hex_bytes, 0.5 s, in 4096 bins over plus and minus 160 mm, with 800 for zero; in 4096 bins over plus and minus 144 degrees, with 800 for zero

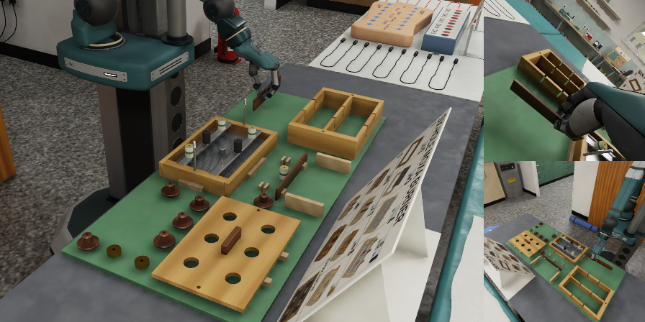R 72 572 1246, 3 100 2, 89 -2 -45, 1, tips 15 38 124, 24 54 125, 6 55 125. Base. Camera 664, 2 53 85, 100 -3 0

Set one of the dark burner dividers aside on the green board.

7F77F09D8800800800FFF800800800800800800800800800800800800
